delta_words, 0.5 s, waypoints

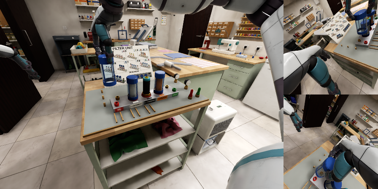R -147 103 460, 0 100 0, -59 0 81, 50, tips 21 23 153, 34 94 154, 9 94 154. L -445 165 343, 1 100 1, -14 1 -99, 119, tips 21 14 152, 30 -130 154, 6 -130 154. Camera 390, 0 52 85, 100 0 0

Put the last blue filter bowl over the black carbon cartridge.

R right 151 up 46 away 84 tipnear 1 ccw 23 close 15t503526495i498486497m500487496 L right 0
